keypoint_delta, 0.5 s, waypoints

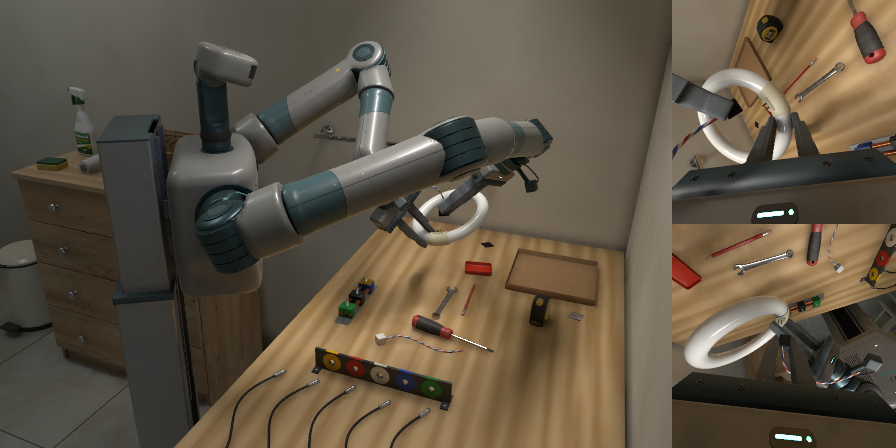R 267 538 1323, -63 73 25, -64 -31 -70, 19. L 224 625 1344, 61 74 30, -59 67 -45, 29. Base. Camera 1553, 0 40 92, 100 1 0

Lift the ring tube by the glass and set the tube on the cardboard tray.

R489527496488494488513506515 L492500489525474514492511485 B500500500
